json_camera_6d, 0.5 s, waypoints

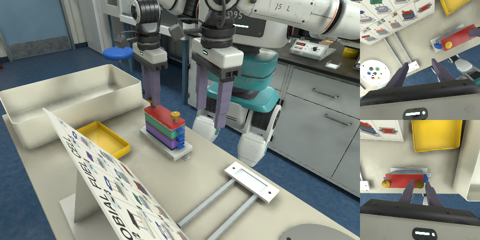R -89 -69 734, 0 83 56, -56 -47 69, 37. L 73 -17 553, 0 83 56, -40 -51 76, 80. Base. Camera 499, 1 -83 -56
{"right": {"position": [-0.089, -0.069, 0.734], "rotation": [-0.832, 0.307, -0.462, -0.555, -0.467, 0.688], "gripper": 0.037}, "left": {"position": [0.073, -0.017, 0.553], "rotation": [-0.916, 0.221, -0.333, -0.400, -0.513, 0.759], "gripper": 0.080}, "base": [0.000, 0.000, 0.000]}

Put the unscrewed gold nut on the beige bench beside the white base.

{"right": {"position": [-0.088, -0.070, 0.733], "rotation": [-0.899, -0.249, 0.360, 0.437, -0.499, 0.749], "gripper": 0.037}, "left": {"position": [0.073, -0.016, 0.553], "rotation": [-0.917, 0.221, -0.333, -0.400, -0.513, 0.759], "gripper": 0.079}, "base": [0.000, 0.000, 0.000]}
